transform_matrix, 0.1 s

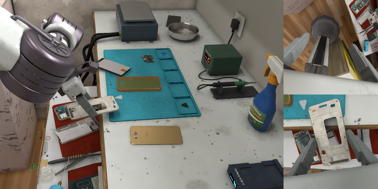R 428 -344 108, 36 -22 -90, -53 -85 0, 75. L 307 -32 448, 0 0 -100, 0 -100 0, 104. Camera -53 -856 676, 66 45 -60, 59 -81 5
right matrix: 0.763 -0.534 0.363 0.428 -0.485 -0.845 -0.225 -0.344 0.427 -0.004 -0.904 0.108; gripper: 0.075
left matrix: 1.000 0.000 -0.004 0.307 0.000 -1.000 0.002 -0.032 -0.004 -0.002 -1.000 0.448; gripper: 0.104

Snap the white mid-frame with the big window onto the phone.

right matrix: 0.809 -0.448 0.379 0.392 -0.409 -0.894 -0.184 -0.315 0.422 -0.006 -0.907 0.107; gripper: 0.070
left matrix: 1.000 0.001 -0.002 0.307 0.001 -1.000 0.001 -0.032 -0.002 -0.001 -1.000 0.448
